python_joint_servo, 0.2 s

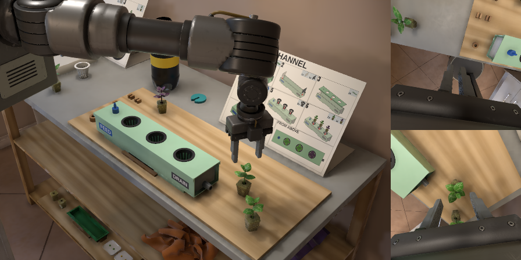R joints 89 70 -118 99 -61 -5 -115, 414 -525 950, 1 0 -100, 79 -61 0, 57. L joints 107 23 -122 125 -60 -1 -2, 420 179 1054, 0 0 -100, -17 -99 0, 13. Torso joints 879. Base. Camera -425 -947 1682, 67 47 -57, 58 -82 0
right.servo_j([1.561, 1.225, -2.062, 1.730, -1.071, -0.080, -2.002])
right.gripper.move(0.057)
left.servo_j([1.870, 0.404, -2.129, 2.185, -1.056, -0.016, -0.039])
left.gripper.move(0.013)
torso.move(0.879)
base.move(0.000, 0.000, 0.000)

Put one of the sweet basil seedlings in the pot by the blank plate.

right.servo_j([1.548, 1.217, -2.064, 1.721, -1.060, -0.083, -2.003])
